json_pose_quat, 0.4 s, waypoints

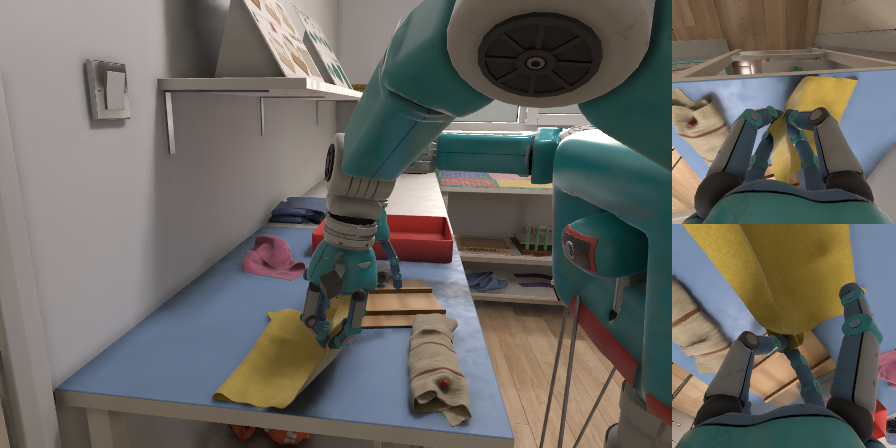R 468 -73 97, 17 -1 -99, 29 -96 6, 0, tips 0 -5 119, 75 0 122, 0 8 121, -76 0 122. L 478 131 95, 16 0 -99, 73 67 11, 0, tips 0 7 121, 5 0 120, 0 -6 120, -8 0 121. Base. Camera 405 646 371, 12 -96 -24, -99 -13 0
{"right": {"position": [0.468, -0.073, 0.097], "rotation": [0.016, 0.986, 0.147, 0.083], "gripper": 0.000, "thumb": [0.000, -0.005, 0.119], "index": [0.075, 0.000, 0.122], "middle": [0.000, 0.008, 0.121], "ring": [-0.076, 0.000, 0.122]}, "left": {"position": [0.478, 0.131, 0.095], "rotation": [0.073, 0.403, 0.912, 0.030], "gripper": 0.000, "thumb": [0.000, 0.007, 0.121], "index": [0.005, 0.000, 0.120], "middle": [0.000, -0.006, 0.120], "ring": [-0.008, 0.000, 0.121]}, "base": [0.000, 0.000, 0.000]}

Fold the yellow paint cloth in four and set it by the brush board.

{"right": {"position": [0.518, -0.076, 0.127], "rotation": [0.040, 0.966, 0.144, 0.212], "thumb": [0.000, 0.008, 0.110], "index": [0.076, 0.000, 0.121], "middle": [0.000, -0.016, 0.103]}, "left": {"position": [0.528, 0.129, 0.124], "rotation": [0.196, 0.397, 0.893, 0.080], "thumb": [0.000, -0.008, 0.109], "index": [-0.018, 0.000, 0.102], "middle": [0.000, 0.017, 0.101], "ring": [0.018, 0.000, 0.101]}}
